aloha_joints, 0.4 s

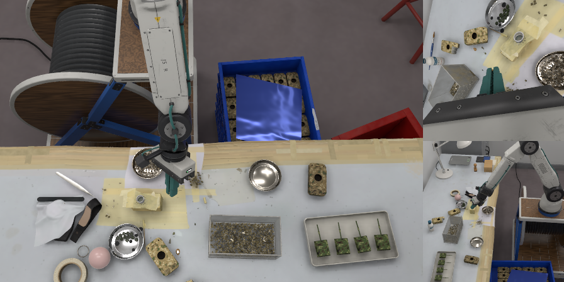R joints 82 25 124 -86 9 -42, 284 -618 105, -9 -52 -85, -70 64 -32, 3. Camera 363 -889 1136, 3 37 -93, 100 -3 2
[1.425, 0.438, 2.161, -1.496, 0.166, -0.725, 0.03]

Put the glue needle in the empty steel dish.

[1.333, 0.469, 2.163, -1.476, -0.025, -0.620, 0.00]
